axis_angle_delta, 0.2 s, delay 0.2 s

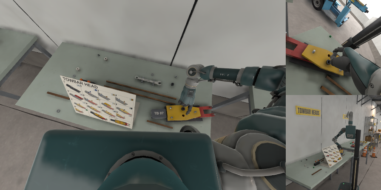R 299 -263 98, -6 2 -100, -99 12 6, 0, tips 33 79 95, 29 110 121, 5 40 65, -9 37 62, -22 37 56. Base. Head 1 69. Camera 109 -4 730, 36 1 -93, 2 -100 0

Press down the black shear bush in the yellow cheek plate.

position: 3.0 0.2 -0.5; rotation: -0.35 -0.94 0.01 1.8; thumb: 0.0 -0.1 0.0; index: 0.0 -0.1 0.0; middle: 0.0 0.1 -0.1; ring: -0.1 0.1 -0.4; little: 0.1 0.1 -0.1
base: 0.0 0.0 0.0
head: -0.1 -0.1
